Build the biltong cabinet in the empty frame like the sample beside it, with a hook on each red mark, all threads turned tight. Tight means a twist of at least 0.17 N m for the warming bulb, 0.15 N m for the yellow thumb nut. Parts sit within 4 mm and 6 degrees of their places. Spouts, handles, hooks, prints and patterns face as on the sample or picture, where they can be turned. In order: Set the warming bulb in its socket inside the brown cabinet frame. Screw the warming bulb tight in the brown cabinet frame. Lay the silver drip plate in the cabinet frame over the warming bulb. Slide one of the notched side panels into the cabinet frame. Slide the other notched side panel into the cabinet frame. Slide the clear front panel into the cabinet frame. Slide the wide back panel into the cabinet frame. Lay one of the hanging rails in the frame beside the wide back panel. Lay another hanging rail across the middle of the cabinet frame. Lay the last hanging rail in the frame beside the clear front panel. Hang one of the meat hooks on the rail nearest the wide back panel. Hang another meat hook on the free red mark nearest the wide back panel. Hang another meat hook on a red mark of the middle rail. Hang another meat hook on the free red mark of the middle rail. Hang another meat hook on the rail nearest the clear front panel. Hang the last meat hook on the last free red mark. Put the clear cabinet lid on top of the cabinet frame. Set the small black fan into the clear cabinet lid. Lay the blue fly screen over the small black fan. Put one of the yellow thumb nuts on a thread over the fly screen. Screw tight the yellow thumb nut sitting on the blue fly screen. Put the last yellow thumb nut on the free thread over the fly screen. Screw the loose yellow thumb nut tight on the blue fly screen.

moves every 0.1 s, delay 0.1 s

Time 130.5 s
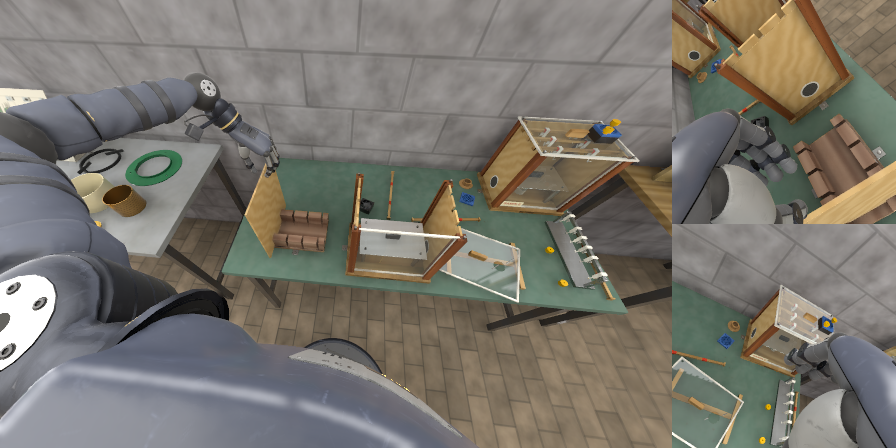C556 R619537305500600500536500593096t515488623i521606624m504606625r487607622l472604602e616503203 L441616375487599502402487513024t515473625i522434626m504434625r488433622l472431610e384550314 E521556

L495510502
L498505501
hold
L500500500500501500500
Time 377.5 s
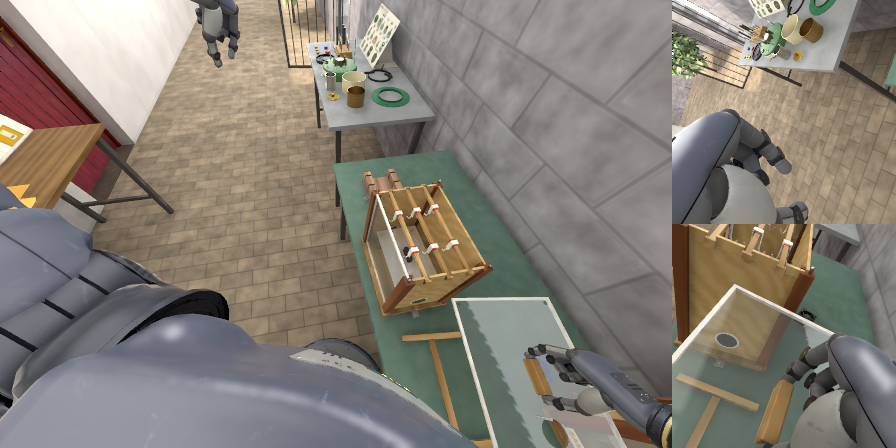C556 R595627250475597500500500600036t515511625i516579625m507545563r490543556l478542551e572608162 L439550390471595512464500407016t515475624i516432626m506457574r490460566l479461559e392502300 E521556

R501457533500495501500
R495464540500495500500
R488471545501496500500
R484477548501496500500t505535491e549479540
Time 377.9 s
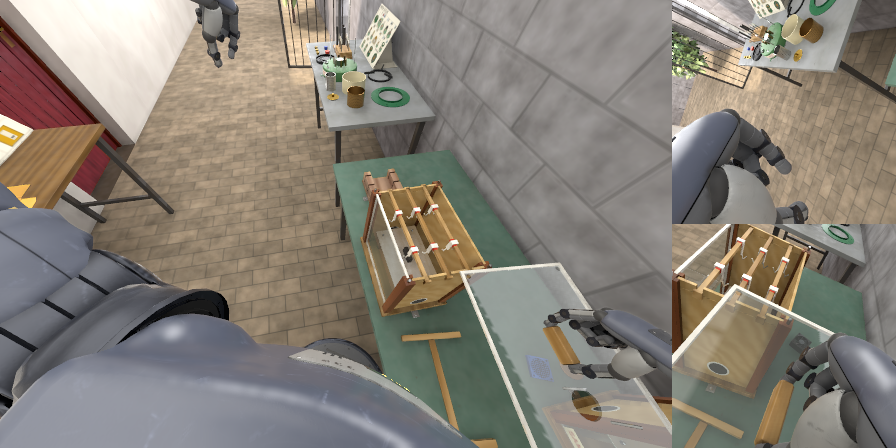C556 R595610264474597498492501600036t515511625i516579625m507545563r490543556l478542551e597603174 L439550390471595512464501407016t515475624i516432626m506457574r490460566l479461559e392502300 E521556

R480483549501496500500
R477487548501496500500
R477491545501497500500e530479546
R477494543501498501500e516496551
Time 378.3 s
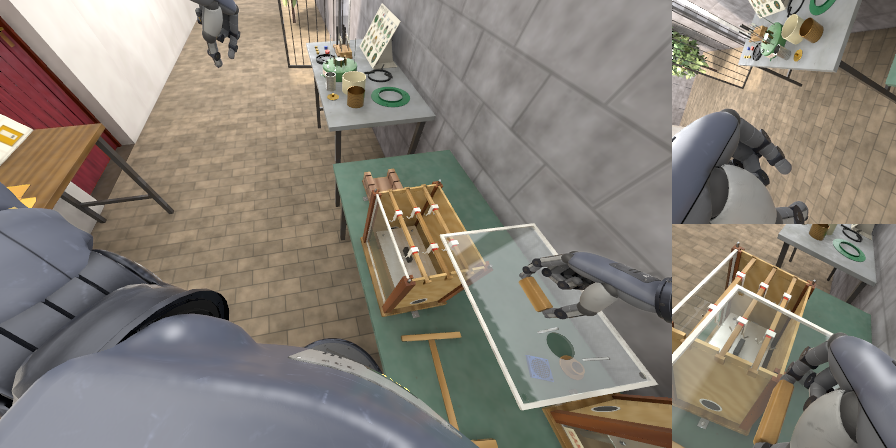C556 R587603284475597496486501599036t517512625i516579625m507545563r490543556l478542551e618591192 L439550390471595512464500407016t515475624i516432626m506457574r490460566l479461559e392502299 E521556

R475496544e505511557
R472497546502498500500e495520563
R469499547
R468500547
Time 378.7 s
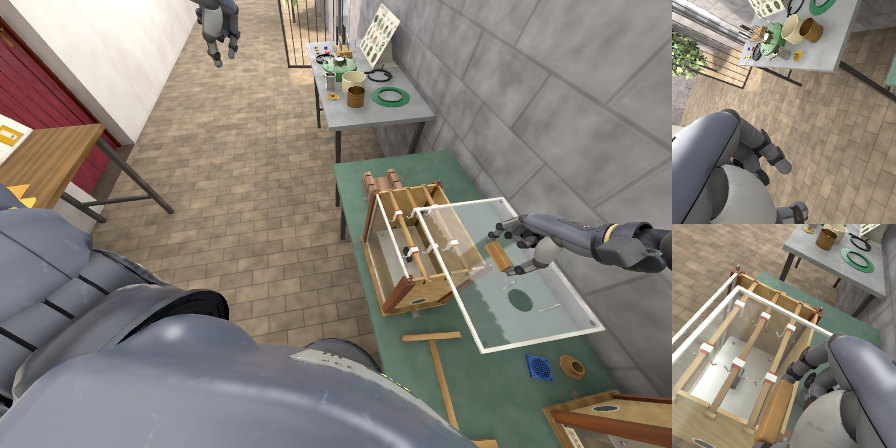C556 R577602303475597495483501599036t517511624i516579625m507545563r490543556l478542551e621593216 L439550390471595512464501407016t515475624i516432626m506457574r490460566l479461559e392502299 E521556

R469502546
R470503545
R473506540
R477508534
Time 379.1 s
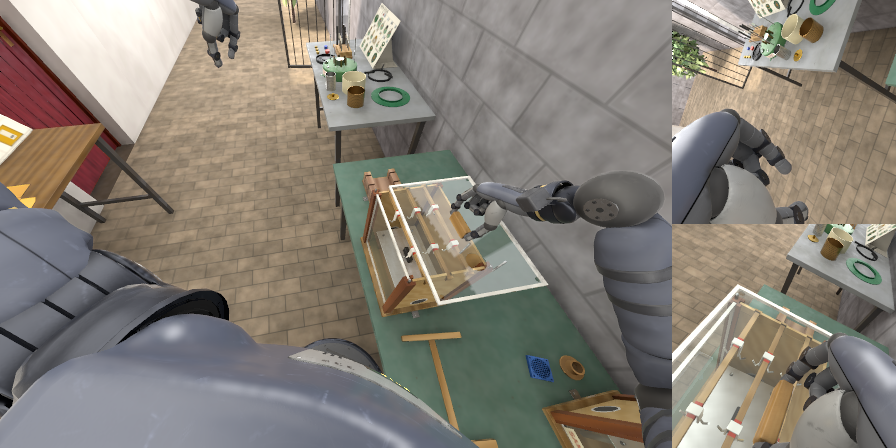C556 R565604322475597495482501598036t517511624i516579625m507545563r490543556l478542551e613599240 L439550390471595512464500407016t515475624i516432626m506457574r490460566l479461559e393502299 E521556

R484510523
R491510512t502535492
R496506504
hold
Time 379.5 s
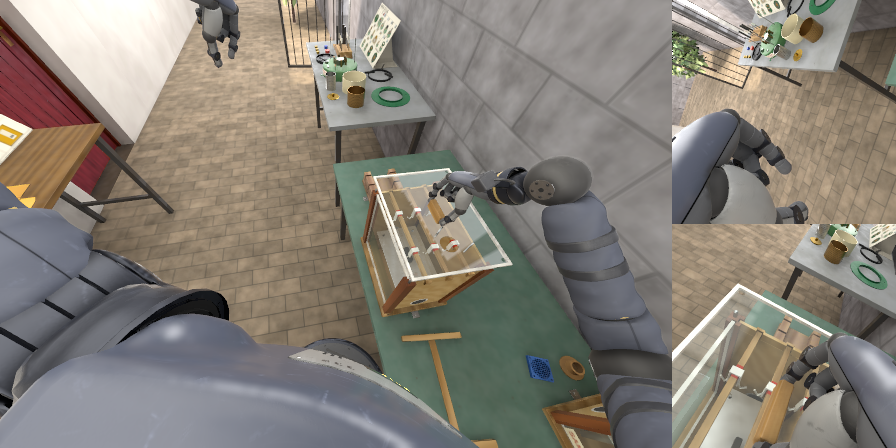C556 R558609333475597495482500598036t517511625i516579625m507545563r490543556l478542551e607601249 L439550390471595512464500407016t515475624i516432626m506457574r490460566l479461559e393502299 E521556

R500497499
hold
hold
hold
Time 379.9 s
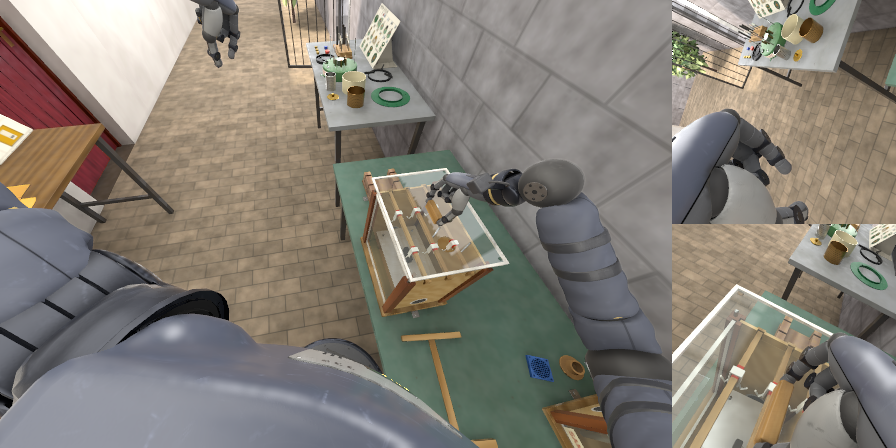C556 R557610334475597496483500598036t516511625i516579625m507545563r490543556l478542551e607602250 L439550390471595512464500407016t515475624i516432626m506457574r490460566l479461559e392502299 E521556

hold
R500496498
hold
hold
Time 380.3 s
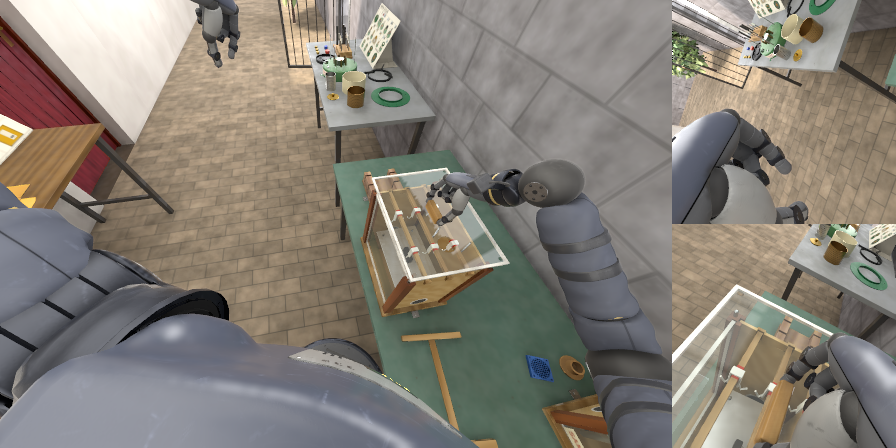C556 R557610334475597496483500598036t516511625i516579625m507545563r490543556l478542551e607602249 L439550390471595512464500407016t515475624i516432626m506457574r490460566l479461559e392502299 E521556

R499497500
hold
R500499499
R500504499
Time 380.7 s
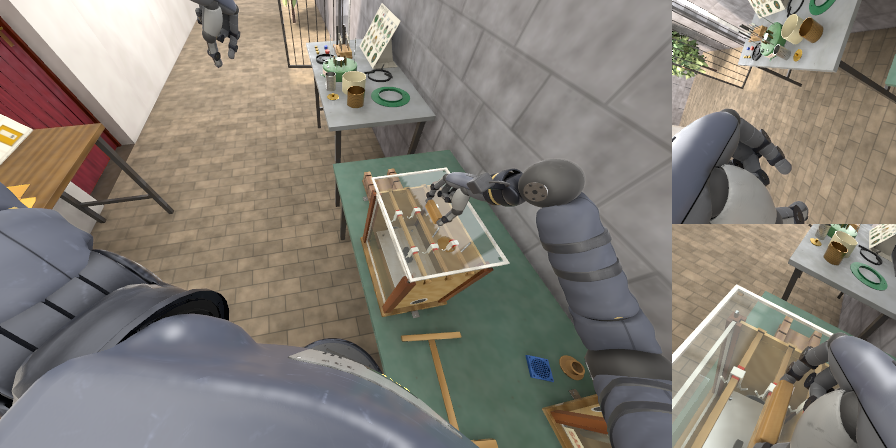C556 R557610334475597496482500598036t516511625i516579625m507545563r490543556l478542551e607602250 L439550390471595512464500407016t515475624i516432626m506457574r490460566l479461559e392502299 E521556

R500509499
R500510499
R500508499
R500503499
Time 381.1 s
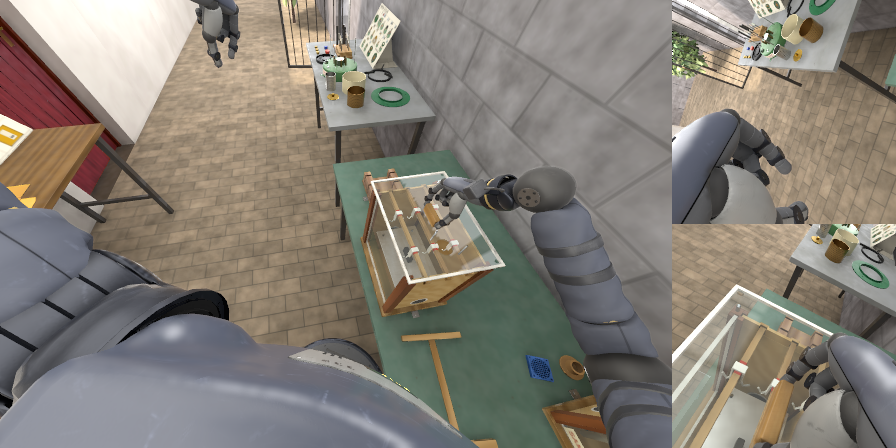C556 R557614334475597496482500598036t516511625i516579625m507545563r490543556l478542551e606603248 L439550390471595512464500407016t515475624i516432626m506457574r490460566l479461559e392502299 E521556

hold
R500497499500500499500
hold
hold
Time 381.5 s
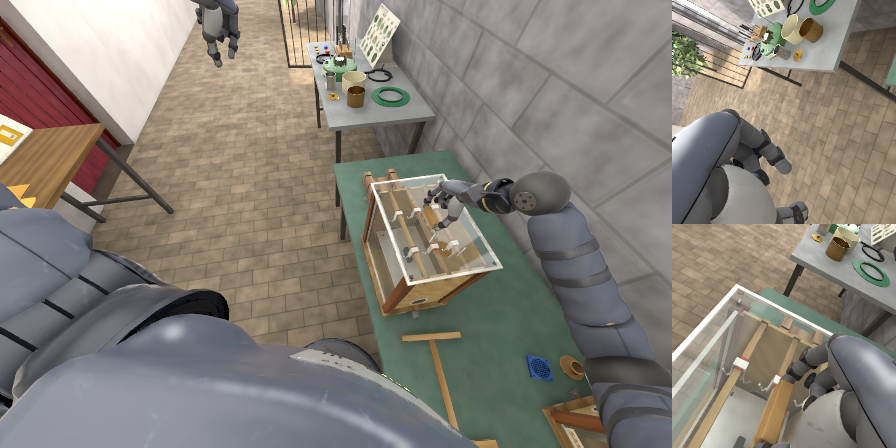C556 R557615334475597496483500598036t516511625i516579625m507545563r490543556l478542551e606604247 L439550390471595512464500407016t515475624i516432626m506457574r490460566l479461559e392502299 E521556

hold
R500499500
R500501500
R499503499
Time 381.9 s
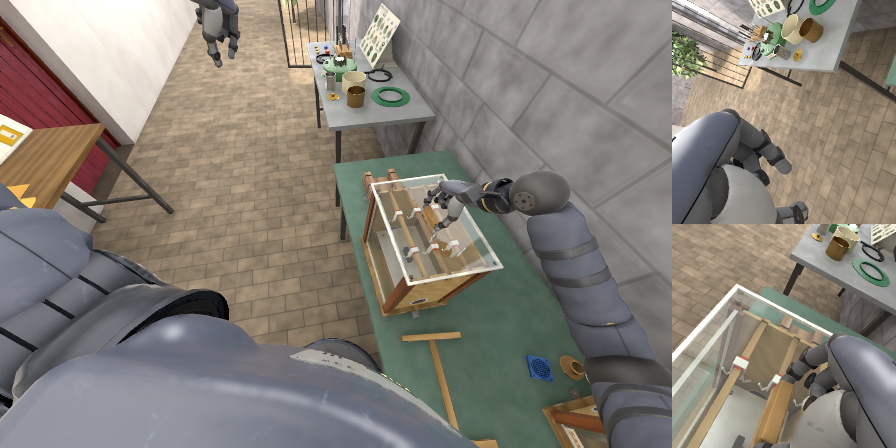C556 R557616334476597496483500598036t516511625i516579625m507545563r490543556l478542551e606604247 L439550390471595512464500407016t515475624i516432626m506457574r490460566l479461559e392502299 E521556

R499503499
R500502499
R501502499
R500502499
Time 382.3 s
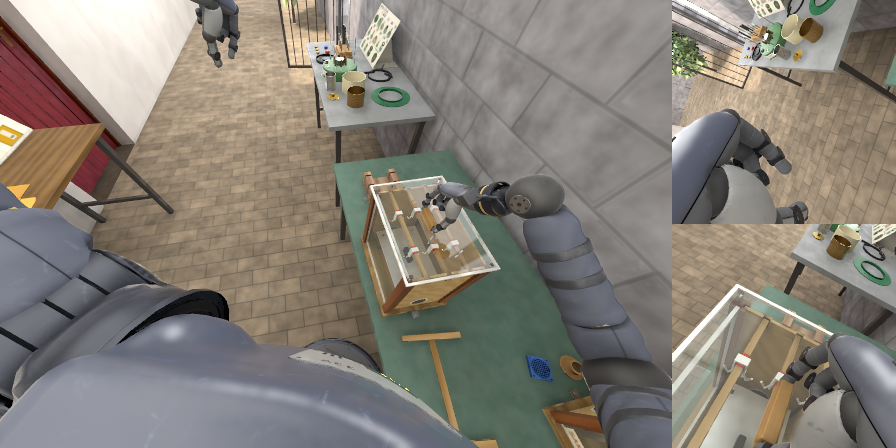C556 R557618334476597496482500598036t516511625i516579625m507545563r490543556l478542551e606605246 L439550390471595512464500407016t515475624i516432626m506457574r490460566l479461559e392502299 E521556

R500502500
R500502500
R500502499
hold
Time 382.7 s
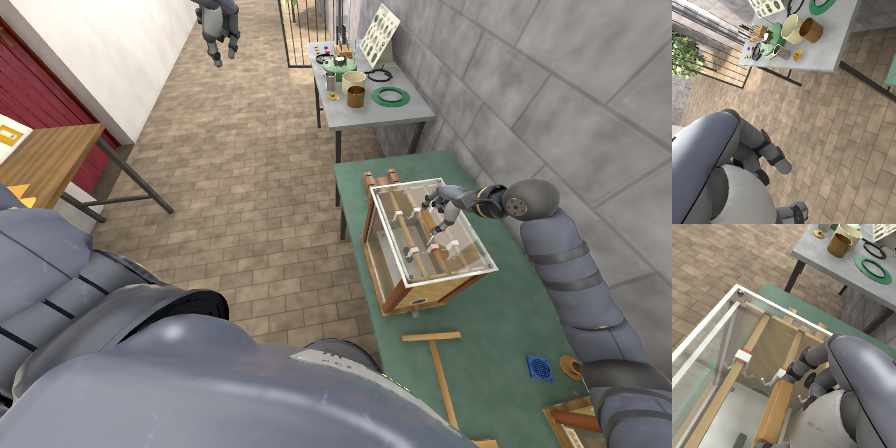C556 R557620334476597496482500598036t516511625i516579625m507545563r490543556l478542551e605605246 L439550390471595512464500407016t515475624i516432626m506457574r490460566l479461559e392502299 E521556

hold
R500501499t501523496i501476495
Rt500506500i500494500
Rt500499500i500501500
Rt500498500i501502500
Rt501497500i501503500
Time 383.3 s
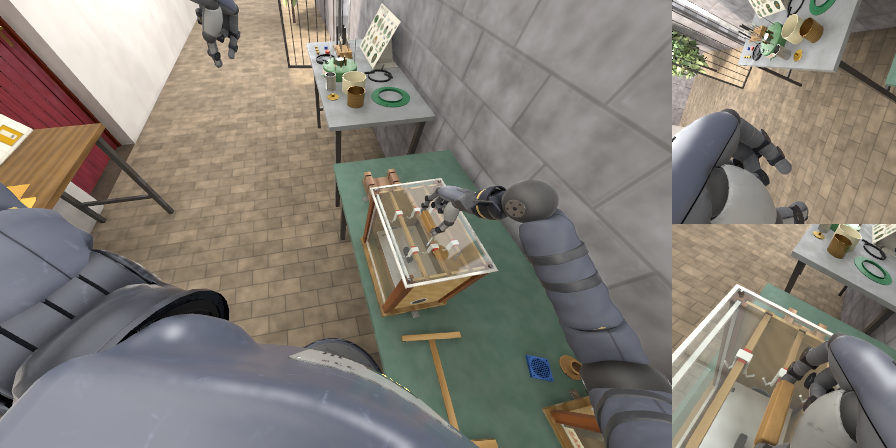C556 R558620334476597496482499598038t516510625i515581626m507545563r490543556l478542551e606606245 L439550390471595512464501407016t515475624i516432626m506457574r490460566l479461559e393502300 E521556

Rt500494500i500504500m500500501r500500501l500500501
Rt500494500i500508500m500499505r500499502l500499503
Rt499497500i499505500m500500506r500498506
Rt499500500i499502500m500500506r500499504l501498505
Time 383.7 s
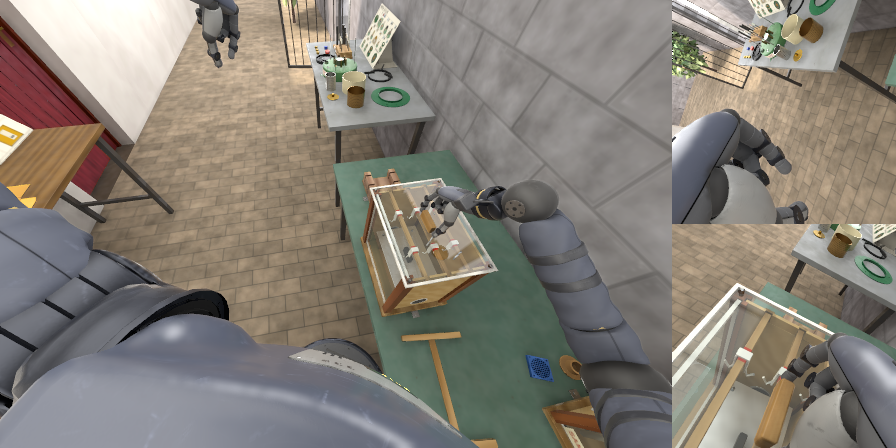C556 R558621334476597496482500598046t516505625i516586626m507545565r490542557l478541552e605606245 L439550390471595512464500407016t515475624i516432626m506457574r490460566l479461559e393502300 E521556

Rm500500506l500500503
Rt500501500r500498503l500500503
Rt500501500m499499503r500498503l500500502
Rr500499503
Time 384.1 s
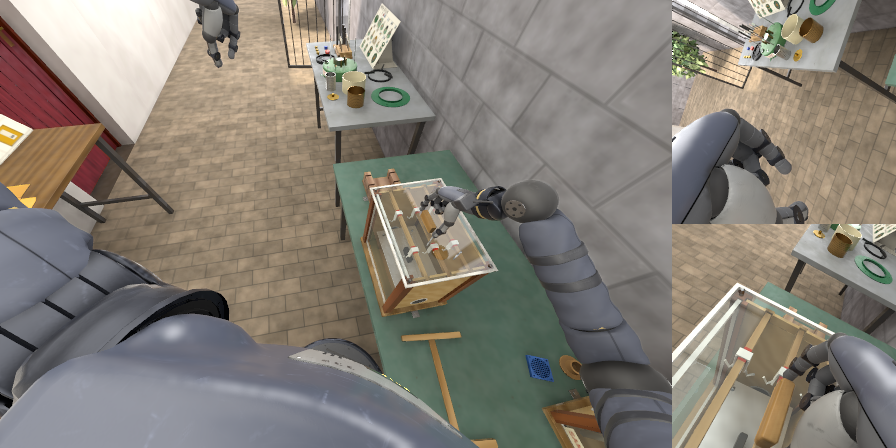C556 R558621334476597496482500598047t515504625i515588626m507544573r490541562l478540556e606606245 L439550390471595512464500407016t515475624i516432626m506457574r490460566l479461559e393502300 E521556

Rr500500502l501500501
Rm500500501l501500501
R500500500r500501501
R500500501
Rl500499501
R500500500
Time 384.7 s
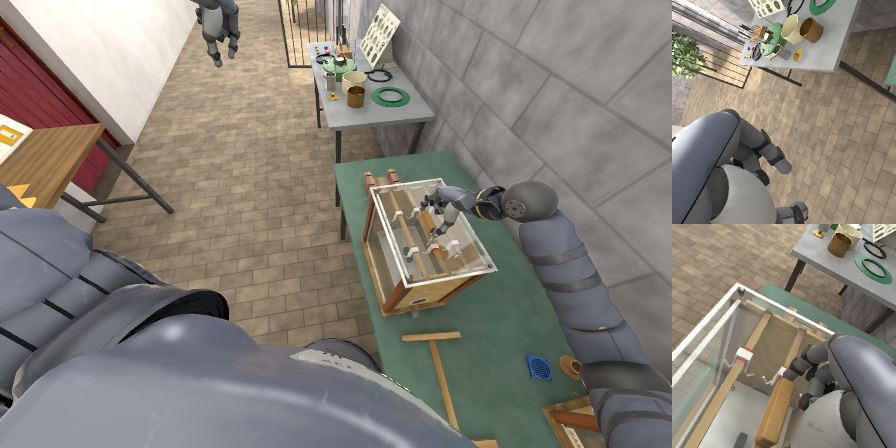C556 R558621334476597496483500598046t515505625i515588626m506544574r490540566l479540559e605606245 L439550390471595512464500407016t515475624i516432626m506457574r490460566l479461559e393502300 E521556

hold
Rt500497500i500503500
R500494500t500489500i500511500
R500486500t500489500i500511500
R501479501
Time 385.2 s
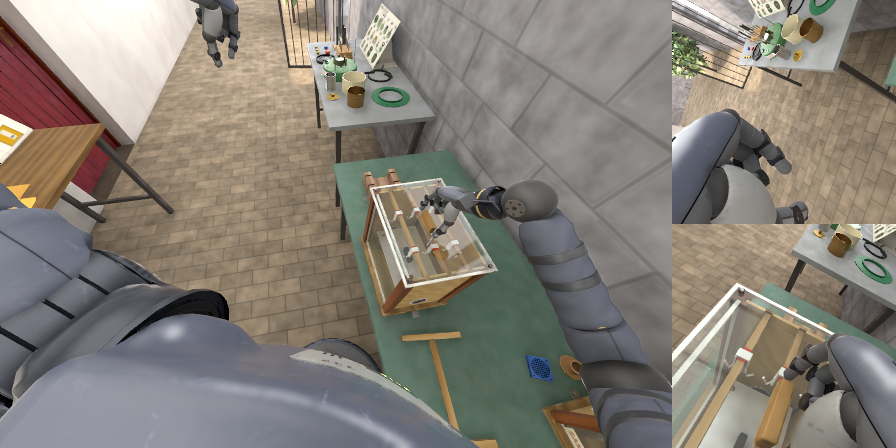C556 R558620334476597496483500598052t515501625i515593626m506544574r490540566l478539559e606605246 L439550390471595512464500407016t515475624i516432626m506457574r490460566l479461559e393502300 E521556

R504474501
R512479504
R523488509
R533498514
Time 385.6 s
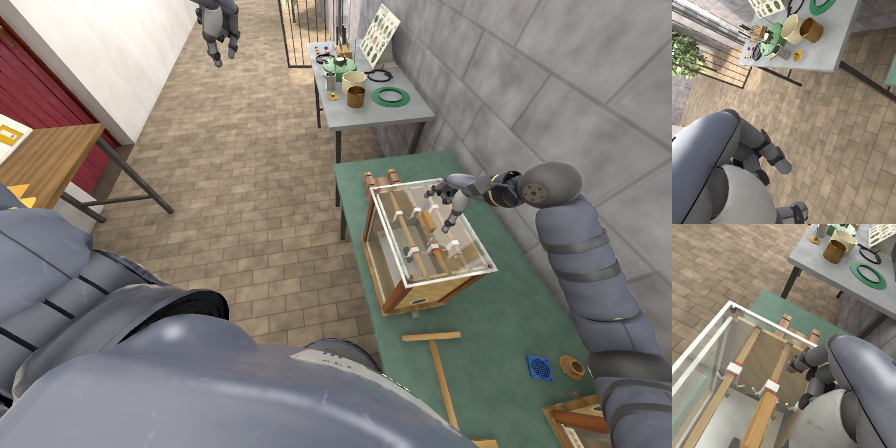C556 R560611335476597496483500598063t515493625i515600626m506544574r490540566l478539559e608602249 L439550390471595512464501407016t515475624i516432626m506457574r490460566l479461559e393502300 E521556

R541506517
R545512519
R544517520
R542522519
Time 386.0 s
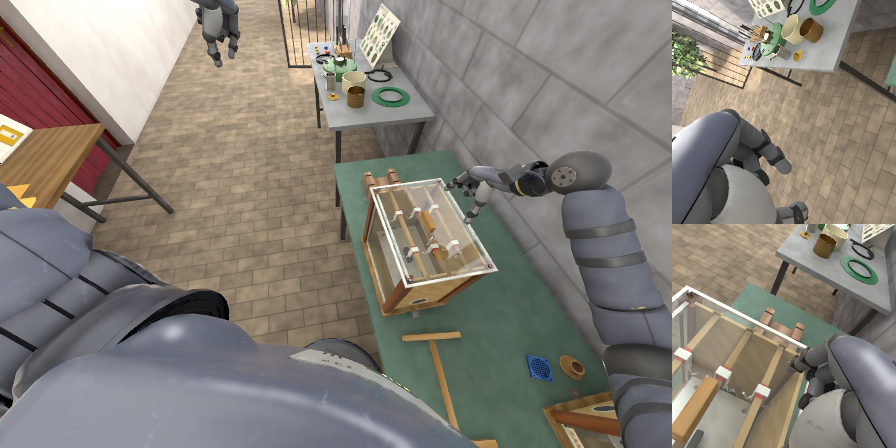C556 R576612342475597496482500598063t515493625i515600626m506544574r490540566l478539559e610598250 L439550390471595512464501407016t515475624i516432626m506457574r490460566l479461559e393502300 E521556

R540524519
R536522517
R532518515
R525511511
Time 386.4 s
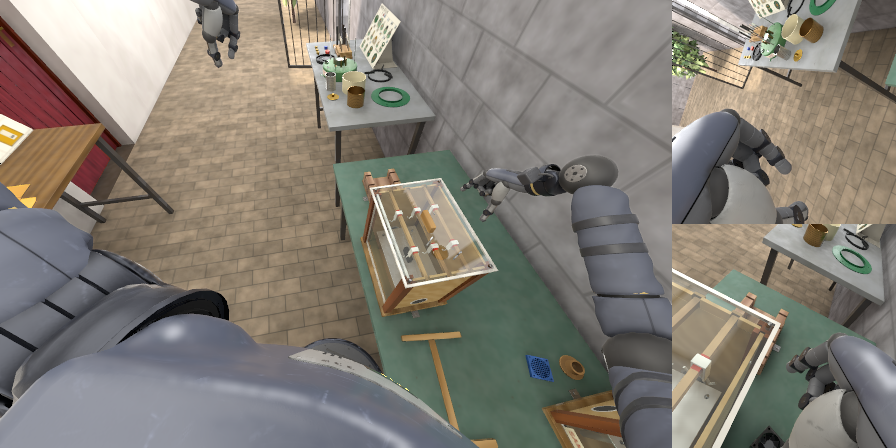C556 R593622350475597495482500598063t515493625i515600626m506544574r490540566l478539559e610597252 L439550390471595512464501407016t515475624i516432626m506457574r490460566l479461559e393502299 E521556

R517505508
R509502504
hold
hold
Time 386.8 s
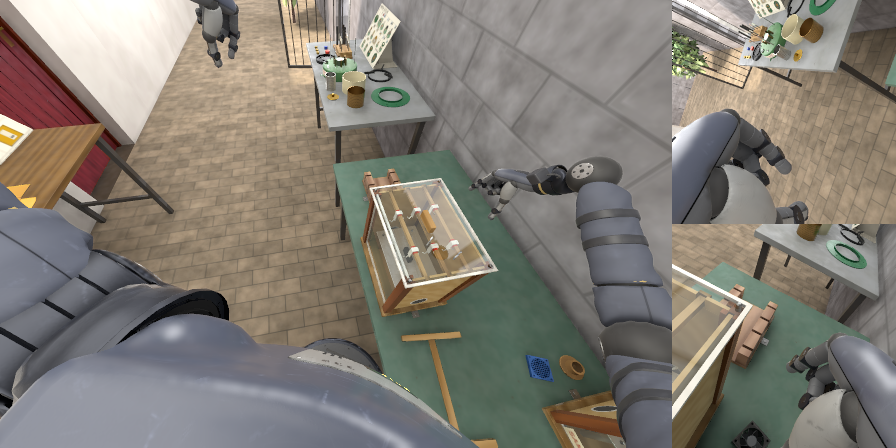C556 R602625353475597496482500598063t515493625i515600626m506544574r490540566l478539559e609595255 L439550390471595512464501407016t515475624i516432626m506457574r490460566l479461559e393502299 E521556

hold
hold
R501503500 L500502500
R500509500e500509500 L500508500e500509500
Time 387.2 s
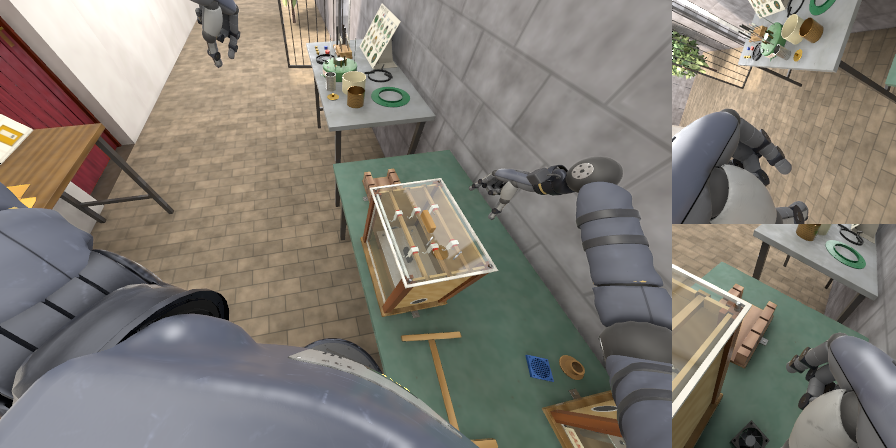C556 R602625353476597496482500598063t515493625i515600626m506544574r490540566l478539559e609595255 L439550390471595512464501407016t515475624i516432626m506457574r490460566l479461559e393502300 E521556

R500516500e500518500 L500517500e500518500
R500522500e500523500 L500523500e500523500
R500526500e499524499 L500526500e499523500
R500526500e499523499 L500526500e499522500
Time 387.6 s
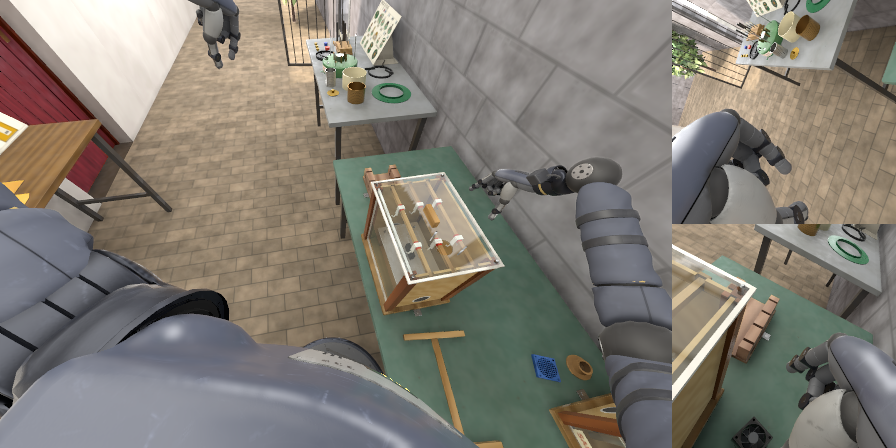C556 R602626353476597496482500598063t515493625i515600626m506544574r490540566l478539559e609594255 L439551390471595512464500407016t515475624i516432626m506457574r490460566l479461559e393501300 E521556

R500523500e499522500 L500523500e500521500
R500520500e500521500 L500520499e500521500
R500520499e500521500 L500520499e500521500
R500520500e500521499 L500520500e500521500
